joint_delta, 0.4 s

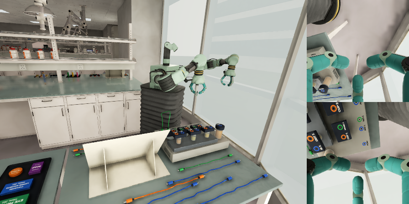R joints 95 53 -65 117 -118 132 100, 404 -230 365, 0 17 -98, -18 97 17, 26, tips 0 -21 133, 18 11 132, -18 11 132. L joints 107 36 -88 78 -120 128 66, 553 228 369, -3 -8 -100, 38 92 -8, 30, tips 0 23 133, 20 -12 132, -20 -11 133. Torso joints 419. Base. Camera 674 -1291 658, -48 81 -33, 85 52 4

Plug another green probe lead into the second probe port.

R513569364422419445175501t500500500i499499500m500500500 Lt500500500i500500500m500500500 B500500500
